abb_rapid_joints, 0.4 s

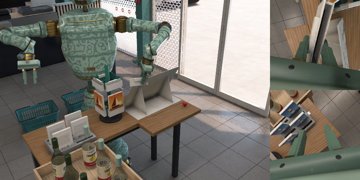R joints 103 63 -100 111 -132 81 29, 520 -316 1145, 48 0 -88, 0 -100 1, 40. L joints 91 65 -98 99 -103 88 -81, 438 319 1058, -5 -27 -96, -100 -5 7, 27. Torso joints 439. Base. Camera 1939 118 1772, -89 9 -46, 12 99 -3
T_ROB_R: MoveAbsJ [102.7,63.2,-100.2,111.0,-131.9,81.1,28.7], vmax, fine, tool0;
T_ROB_R: g_MoveTo 40.5;
T_ROB_L: MoveAbsJ [90.9,65.0,-98.0,99.1,-103.0,87.9,-81.2], vmax, fine, tool0;
T_ROB_L: g_MoveTo 26.5;
Set_torso [438.6];
Set_base [0.0,0.0,0.0];

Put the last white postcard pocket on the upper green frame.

T_ROB_R: MoveAbsJ [102.8,63.3,-100.1,111.1,-131.9,81.2,28.6], vmax, fine, tool0;
T_ROB_L: MoveAbsJ [100.8,59.3,-98.9,110.1,-101.8,99.3,-96.8], vmax, fine, tool0;
T_ROB_L: g_MoveTo 21.5;
Set_torso [437.6];
